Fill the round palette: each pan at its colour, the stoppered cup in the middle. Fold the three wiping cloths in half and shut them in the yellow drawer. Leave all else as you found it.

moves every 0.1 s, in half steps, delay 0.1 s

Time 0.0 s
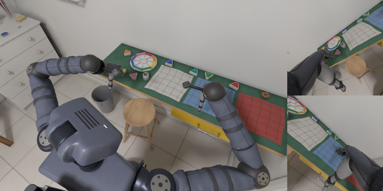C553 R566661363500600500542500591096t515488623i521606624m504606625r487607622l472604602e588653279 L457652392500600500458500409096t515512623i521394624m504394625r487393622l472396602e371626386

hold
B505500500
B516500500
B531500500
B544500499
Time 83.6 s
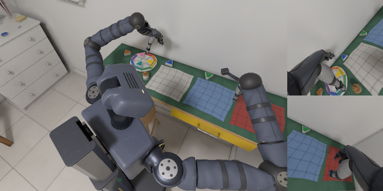C553 R609660367500600500574500567026t515519625i515575626m507544574r490540566l479539560e597639274 L511644449500600500425500433096t515512623i521394624m504394625r487393622l472396602e422633444

hold
hold
Li499500500m500508500r500502501
Li497500500m500530494r500525500l501510505
Li495500500m501552474r501555484l504540505
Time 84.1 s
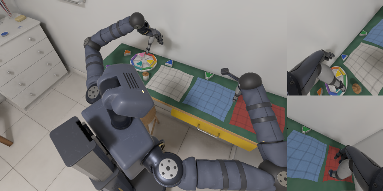C553 R609660367500600499574500567026t515519625i515575626m507544574r490540566l479539560e597639274 L510644449500600500426500433096t515512623i521394624m504394625r487393622l472396602e421633444

Lm502549454r502558458l507562483
Li497500500m502528459r502535447l506550456
Lm501508477l503521457
Lr501501486l500501478
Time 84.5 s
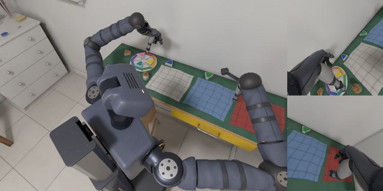C553 R609660367500600499574500567026t515519625i515575626m507544574r490540566l479539560e597639274 L510644449500600500426500433072t515512623i516396624m506455582r489459581l479460585e421633444

Lr500500497l500499495
L502502501t500495501i500509501r500500499l500499496
L506508506500498500500t500488501i500516501r500500499
L514518511501494498500t500487501i500515501
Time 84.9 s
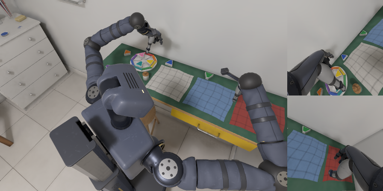C553 R609660367500600499574500567026t515519625i515575626m507544574r490540566l479539560e597639274 L511644449500600500426500433069t515511623i515398625m506456575r490460567l478461562e421633444

L526532519501492498500t500487500i500506500
L533542526501490498500t500490500i500506500
L537544528502488497500t500489501i501514500m500500498r500500499l501500499
L537546528504486498500t500497500i500503500m500500499r500499500l501500500
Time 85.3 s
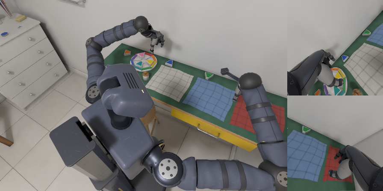C553 R609660367500600500574500567026t515519625i515575626m507544574r490540566l479539560e597639274 L516650453501600500429501429045t515494624i515413625m506456575r490460566l478461560e424635445

L537546528504486498500t501485499i501513499m500500499r500500499l500500499
L537546528504488498500t500501500i500495500m500500501r500500501l500501500
L537546528504488498500i499494500
L537546528502488497500i499492500l500500501
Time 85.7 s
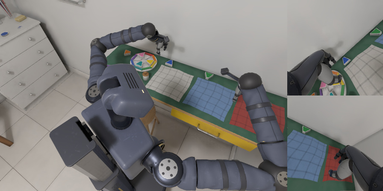C553 R609660367500600500574500567026t515519625i515575626m507544574r490540566l479539560e597639274 L523659458502600503436503423028t516484624i516424625m506456573r490460565l479461559e430638447

L537544528502488497500e528510504
L537544528504488498500e527506503
L535546527504488498500
L533548526503488499500
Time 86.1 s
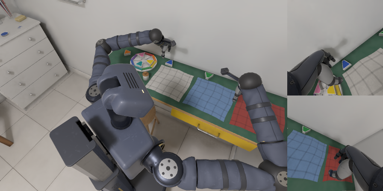C553 R609660367500600499574500567026t515519625i515575626m507544574r490540566l479539560e597639274 L532670465503600505444506417039t515490625i515416625m506456574r490460567l478461560e437640448

L529552525503490499500
L521556523
L514554519501498498500
L509548513
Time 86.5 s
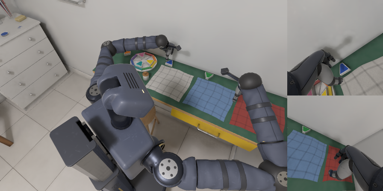C553 R609660367500600499574500567026t515519625i515575626m507544574r490540566l479539560e597639274 L538681471503600506449507414039t515490625i515416625m506456574r490460567l478461560e443644448

L506538509
L503524507
L501510503
hold
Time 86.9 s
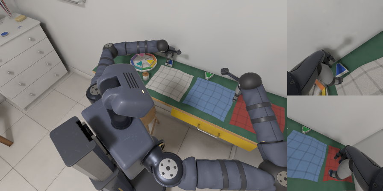C553 R609660367500600499574500567026t515519625i515575626m507544574r490540566l479539560e597639274 L540690473504600507450508414039t515490625i515416625m506456574r490460567l478461560e444648448

hold
hold
L500502500
L502508501
L501510503
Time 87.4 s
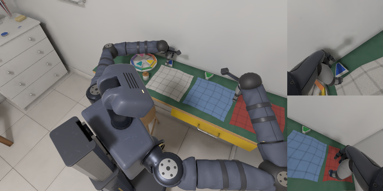C553 R609660367500600499574500567026t515519625i515575626m507544574r490540566l479539560e597639274 L539690473504600507450508414039t515490625i515416625m506456574r490460567l478461560e444648448

L501512503
L501510503
L502510501
L502510501
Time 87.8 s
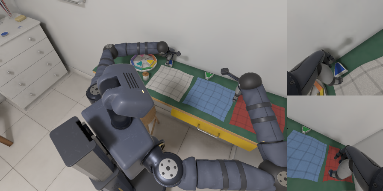C553 R609660367500600499574500567026t515519625i515575626m507544574r490540566l479539560e597639274 L540693474504600507450508414039t515490625i515416625m506456574r490460567l478461560e444649448

L502512501
L501512503
L501512503499498502500e502498501
L501510503e502498501
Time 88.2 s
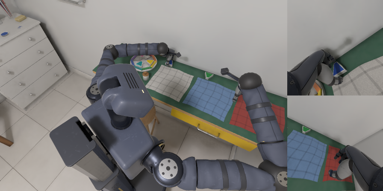C553 R609660367500600499574500567026t515519625i515575626m507544574r490540566l479539560e597639274 L540695474504600507450508414039t515490625i515416625m506456574r490460567l478461560e444650448

Le502500501
hold
hold
hold
L501500498
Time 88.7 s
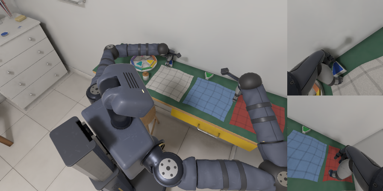C553 R609660367500600499574500567026t515519625i515575626m507544574r490540566l479539560e597639274 L540697475503600506451507413039t515490625i515416625m506456574r490460567l478461560e445650448

hold
L502500497
hold
hold
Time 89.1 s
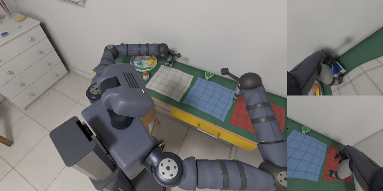C553 R609660367500600499574500567026t515519625i515575626m507544574r490540566l479539560e597639274 L540697474503600506450507413039t515490625i515416625m506456574r490460567l478461560e445650448

hold
Lt500496499i500505500
hold
Lt500496500i500505500
Lt500496500i500499500
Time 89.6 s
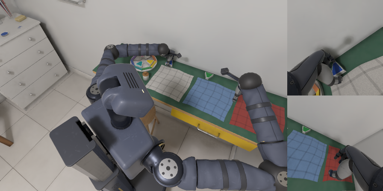C553 R609660367500600499574500567026t515519625i515575626m507544574r490540566l479539560e597639274 L540697474503600506450507413034t515487624i515420625m506456574r490460567l478461560e445650448

hold
Lt500496500
Lt500496500
hold
Lt500496500
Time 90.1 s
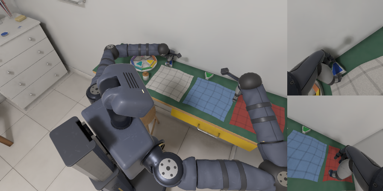C553 R609660367500600499574500567026t515519625i515575626m507544574r490540566l479539560e597639274 L540697474503600506451507413030t515482624i515418625m506456574r490460567l478461560e445650448

hold
Lt500501500i500501500
Lt500496499i501506500m500500499r500500499l500500499
Lt500491498i501511499m500500497r500500497l501500497
Lt500488498i501513499
L500500500t501489498m500500497r500500497l501499497
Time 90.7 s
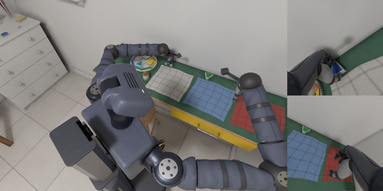C553 R609660367500600499574500567026t515519625i515575626m507544574r490540566l479539560e597639274 L540697474503600506451507413026t515479624i515420625m506456572r490460565l479461558e445650448

Lt501487498i501513499m500500497r500500497
Lm500500497r500500497l500500498
Lm500500497r500500497l500500498
Li501513498m500500497r500500497l500500498
hold
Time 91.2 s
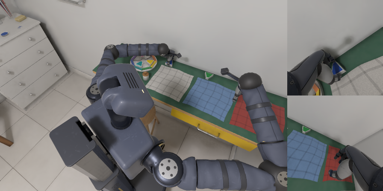C553 R609660367500600500574500567026t515519625i515575626m507544574r490540566l479539560e597639274 L540697474503600506451507413025t515479624i515421626m506456568r490460561l479460555e445650448

Lm500500497r500499497l500499498
L499500502
Lm500499497l500499498
Lr499499499
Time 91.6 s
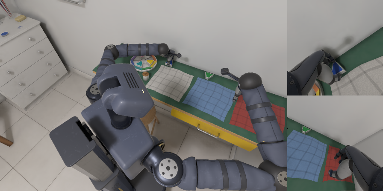C553 R609660367500600499574500567026t515519625i515575626m507544574r490540566l479539560e597639274 L540697474503600506450507413026t515479624i515421625m506456564r490459557l478459552e445650448

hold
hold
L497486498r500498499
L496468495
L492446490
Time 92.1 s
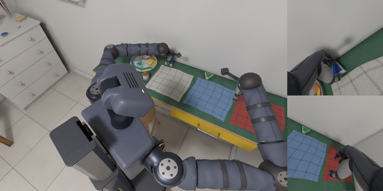C553 R609660367500600499574500567026t515519625i515575626m507544574r490540566l479539560e597639274 L540696474503600506451507413026t515479624i515421625m506455563r490458556l478459551e445650448

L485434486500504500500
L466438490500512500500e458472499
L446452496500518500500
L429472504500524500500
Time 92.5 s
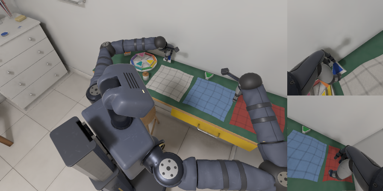C553 R609661367500600500574500567026t515519625i515575626m507544574r490540566l479539560e597639274 L535682472503600506446507416026t515479624i515421625m506455563r490457556l478459551e440645448

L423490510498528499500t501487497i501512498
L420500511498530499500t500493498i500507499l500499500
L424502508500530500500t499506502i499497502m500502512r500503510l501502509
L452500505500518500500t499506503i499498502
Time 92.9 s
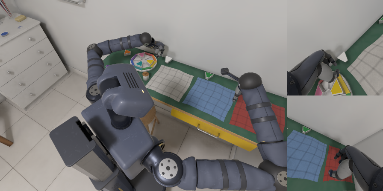C553 R609660367500600499574500567026t515519625i515575626m507544574r490540566l479539560e597639274 L518680474505600505430507429003t516464621i516437623m506455563r490457556l478458551e421646446

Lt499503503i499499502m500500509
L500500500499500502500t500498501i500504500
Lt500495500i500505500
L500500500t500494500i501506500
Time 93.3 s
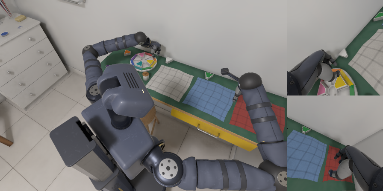C553 R609661367500600499574500567026t515519625i515575626m507544574r490540566l479539560e597639274 L514680474505600505426507433007t515468625i515435625m506457574r490460566l479461560e414647444

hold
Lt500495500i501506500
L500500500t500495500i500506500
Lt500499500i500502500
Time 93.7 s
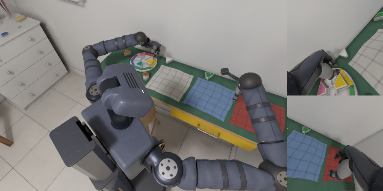C553 R609660367500600499574500567026t515519625i515575626m507544574r490540566l479539560e597639274 L514680474505600505426507433000t515462625i516442626m506456575r490460566l479461560e414647444

L508498495t500513500i499490500
L522498488500498500500t500522500i499480500
L544500478500496500500t500527500i499474500
L561502470500494500500
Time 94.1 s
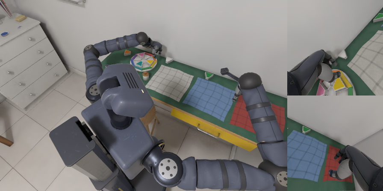C553 R609660367500600499574500567026t515519625i515575626m507544574r490540566l479539560e597639274 L516680473505600505426507433012t515472625i516434626m506456575r490460566l479461560e416646445

L571500467500492500500
L573498463500492500500
L573498463500492500500
L573500463500494500500e576486503
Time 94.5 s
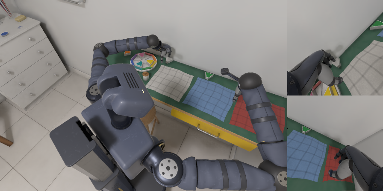C553 R609660367500600499574500567026t515519625i515575626m507544574r490540566l479539560e597639274 L533680465505600505431507428039t515490625i515416626m506456575r490460566l479461560e431646448

L573500463500494500500
L573498463500492500500
L573500463500492500500
L575500464500492500500
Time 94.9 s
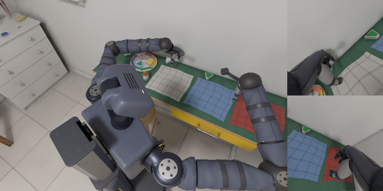C553 R609660367500600499574500567026t515519625i515575626m507544574r490540566l479539560e597639274 L546680458504600505434506425040t515491625i515416626m506456575r490460566l479461560e448643448

L575500464500492500500
L573500463501494498500
L573500463501494498500e578492474
L573500463500492500500e580490468
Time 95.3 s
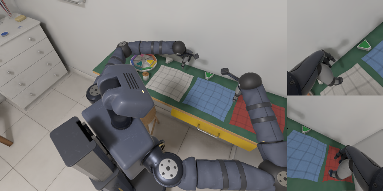C553 R609660367500600499574500567026t515519625i515575626m507544574r490540566l479539560e597639274 L563680451504600505438506422040t515491625i515416626m506456575r490460566l479461560e466643444

L573500463500492500500e578492462
L573502463500492500500e577496457
L575498464501492498500e579496450
L572498465501494498500e576494447
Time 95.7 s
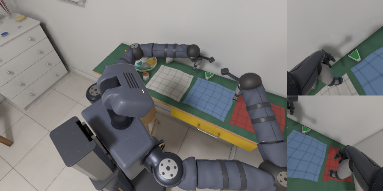C553 R609661367500600499574500567026t515519625i515575626m507544574r490540566l479539560e597639274 L581680442503600504444505418040t515491625i515416626m506456575r490460566l479461560e483641436

L571502467501494498500
L571508469501494498500
L558526483500494500500
L538546500
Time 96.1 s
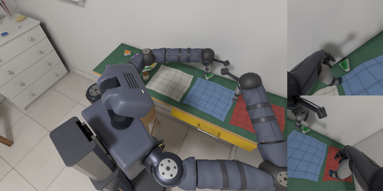C553 R609660367500600499574500567026t515519625i515575626m507544574r490540566l479539560e597639274 L596681435503600505447506415040t515491625i515416626m506456575r490460566l479461560e499641423

L519548512
L507534511501500498500
L503518507
hold
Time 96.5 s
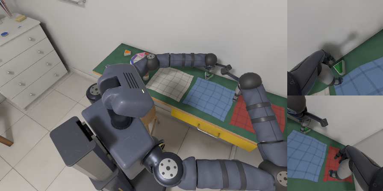C553 R609660367500600499574500567026t515519625i515575626m507544574r490540566l479539560e597639274 L600690437503600505448506415040t515491625i515416626m506456575r490460566l479461560e504646418

hold
hold
hold
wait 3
L497498501
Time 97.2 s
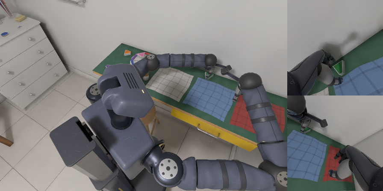C553 R609660367500600499574500567026t515519625i515575626m507544574r490540566l479539560e597639274 L600690437503600505448506415040t515491625i515416626m506456575r490460566l479461560e504647418

hold
hold
L500500500
L500502500
L502506501
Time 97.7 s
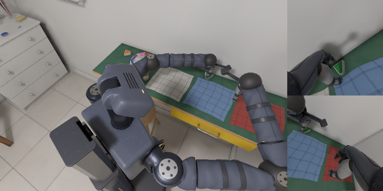C553 R609660367500600499574500567026t515519625i515575626m507544574r490540566l479539560e597639274 L600690437503600505448506415040t515491625i515416626m506456575r490460566l479461560e504647418

L502510501
L502512501
L502512501
L501510503
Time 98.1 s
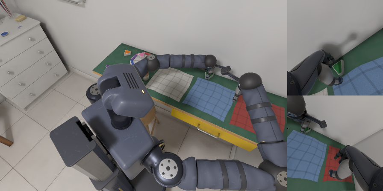C553 R609660367500600499574500567026t515519625i515575626m507544574r490540566l479539560e597639274 L600693437503600505448506415040t515491625i515416626m506456575r490460566l479461560e504648418

L501510503
L501510503
L502510501
L502510501
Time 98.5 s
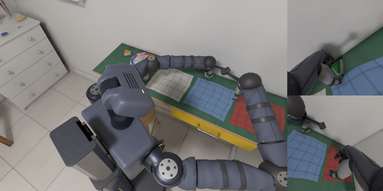C553 R609660367500600499574500567026t515519625i515575626m507544574r490540566l479539560e597639274 L601695438503600505448506415040t515491625i515416626m506456575r490460566l479461560e505649418

L502512501
L502510501
L500506500
L500502500
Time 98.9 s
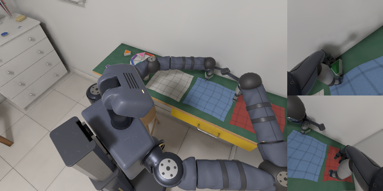C553 R609660367500600499574500567026t515519625i515575626m507544574r490540566l479539560e597639274 L601697438503600505448506415040t515491625i515416626m506456575r490460566l479461560e505650417

hold
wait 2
Lt500496500i500504500
hold
Lt500496500
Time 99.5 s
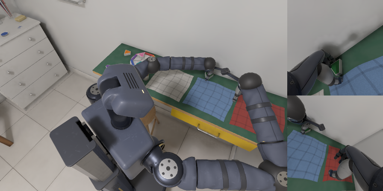C553 R609660367500600499574500567026t515519625i515575626m507544574r490540566l479539560e597639274 L601697438503600505448506415037t515489625i515418626m506456575r490460566l479461560e505650417

Lt500497500i500505500
Lt500497500
Lt500497500i500505500
Lt500496500i500500499
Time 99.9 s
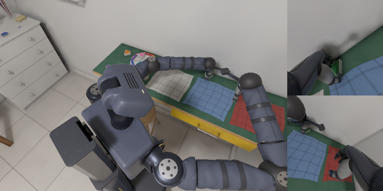C553 R609660367500600499574500567026t515519625i515575626m507544574r490540566l479539560e597639274 L601697438503600505448506415031t515485625i515422626m506456575r490460566l479461560e505650417

Lt500496500
Lt500497499i500506499m500500499l500500499
Lt500494499i501512499m500500497r500500498l500500498
Lt501489498i502516498r500500497l500500497
Lt501487498m500500497r500500497l501500497
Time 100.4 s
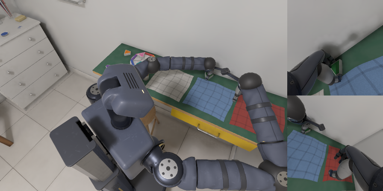C553 R609660367500600499574500567026t515519625i515575626m507544574r490540566l479539560e597639274 L601697438503600505448506415028t515484624i515425625m506456573r490460565l479461559e505650417

Lt501486498i501513498m500500497r500500497
Lm500500497r500500497l501499498
Lm500500497r500500497l500500498
hold
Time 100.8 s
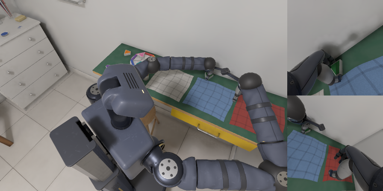C553 R609660367500600499574500567026t515519625i515575626m507544574r490540566l479539560e597639274 L601697438503600505448506415028t515484624i515426625m506456569r490460561l479460556e505650417

Lm500500497r500499497l500500498
L498490496
L495474492m500500497r500499498l500499498
L490452489e489470510
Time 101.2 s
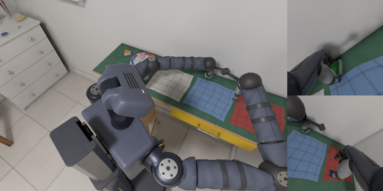C553 R609660367500600499574500567026t515519625i515575626m507544574r490540566l479539560e597639274 L601696438503600505448506415028t515484624i515426625m506456566r490459558l479460553e505650417

L485432486500502500500m500499498r500499499l500499499e484458514
L471428489500510500500
L454442494500522500500
L439464506500530500500r499499499l500499499
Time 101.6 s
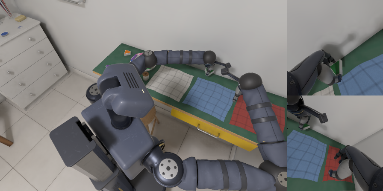C553 R609660366500600500574500567026t515519625i515575626m507544574r490540566l479539560e597639274 L596683435504600505444506417028t515484624i515426625m506455563r490458557l478459552e501643421

L433484512499534502500
L434496515499536502500
L435500516499538502500
L434498515499538502500e416506546
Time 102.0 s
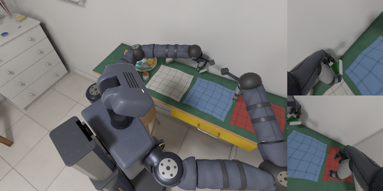C553 R609660367500600500574500567026t515519625i515575626m507544574r490540566l479539560e597639274 L583679437505600504425507434028t515484624i515426625m506455563r490457556l478458551e485642435

L434498515500536500500e416502539
L435496516498536499500e420506532
L435496516497536501500
L435498516499536502500
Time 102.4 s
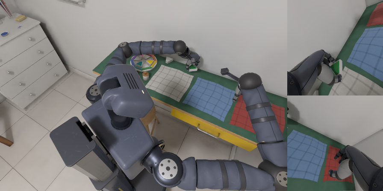C553 R609661367500600499574500567026t515519625i515575626m507544574r490540566l479539560e597640274 L570679440506600503411507454028t515484624i515426625m506455563r489457556l478458551e467644444

L437498514500536500500
L437498514500536500500
L435496516499536502500
L435496516499536502500
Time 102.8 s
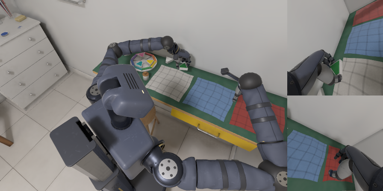C553 R609660367500600500574500567026t515519625i515575626m507544574r490540566l479539560e597640274 L556678443506600502402507480028t515484624i515426625m506455563r489457556l478458551e451647447

L435498516498536499500
L438500515500536500500
L440498516500536500500
L442498517499536502500
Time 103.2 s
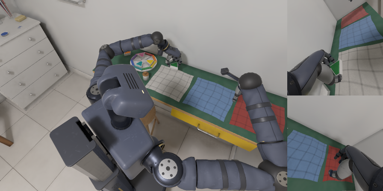C553 R609660367500600499574500567026t515519625i515575626m507544574r490540566l479539560e597640274 L541678447507600500401507510028t515484624i515426625m506455563r489457556l478458551e438650448

L443500519499536502500e466504497
L447500521499536502500e475498498
L450500523500536500500
L452502524500536500500
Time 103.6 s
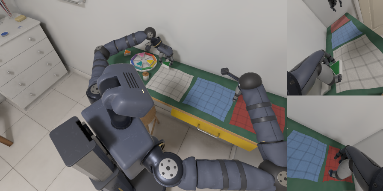C553 R609660367500600500574500567026t515519625i515575626m507544574r490540566l479539560e597639274 L529678451506600498407506536028t515484624i515426625m506455563r489457556l478458551e431651448

L453502525500536500500
L453502525500536500500
L454502523500536500500
L456502524499536502500
